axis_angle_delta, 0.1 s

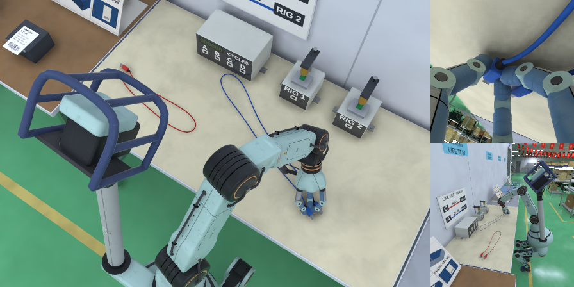R 354 -214 15, -39 -36 -85, 83 -53 -16, 7, tips 0 -19 150, 3 5 142, -8 5 145. Base. Camera -175 -239 1355, 37 26 -89, 56 -83 -2

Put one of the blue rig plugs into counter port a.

position: 0.7 1.4 2.8; rotation: 0.90 -0.22 0.37 2.7; gripper: 0.0; thumb: 0.0 1.4 -0.5; index: -0.6 -0.6 -0.5; middle: 0.7 -0.4 -0.4
base: 0.0 0.0 0.0
